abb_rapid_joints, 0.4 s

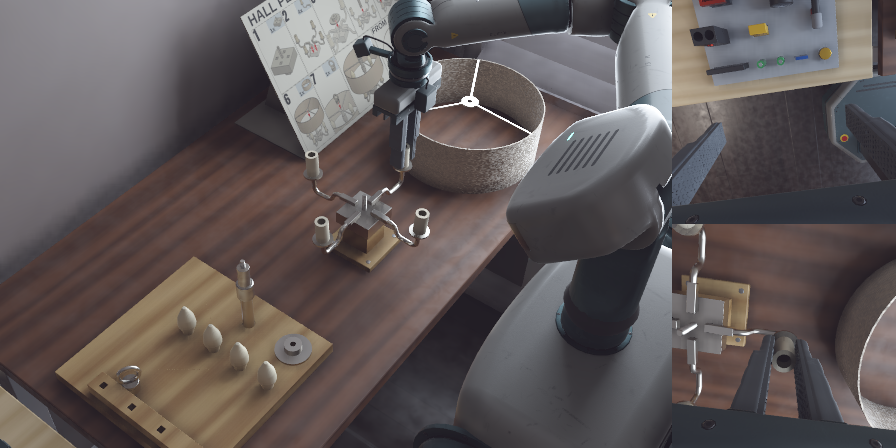R joints 107 67 -112 108 -86 82 40, 541 -436 131, 0 0 -100, -1 -100 0, 21. L joints 8 116 9 117 121 -92 28, 388 488 359, 0 0 -100, 0 -100 0, 128. Torso joints 636. Base. Camera -60 542 1127, 42 -56 -71, -79 -61 0
T_ROB_R: MoveAbsJ [107.1,67.2,-112.4,108.3,-86.0,81.6,39.9], vmax, fine, tool0;
T_ROB_R: g_MoveTo 21.3;
T_ROB_L: MoveAbsJ [8.1,116.4,8.5,117.3,121.0,-92.1,28.1], vmax, fine, tool0;
T_ROB_L: g_MoveTo 128.0;
Set_torso [636.2];
Set_base [0.0,0.0,0.0];

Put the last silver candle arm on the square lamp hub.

T_ROB_R: MoveAbsJ [106.9,67.3,-112.4,108.0,-85.8,81.3,39.5], vmax, fine, tool0;
T_ROB_R: g_MoveTo 38.3;
T_ROB_L: MoveAbsJ [8.0,116.4,8.5,117.3,121.0,-92.1,28.1], vmax, fine, tool0;
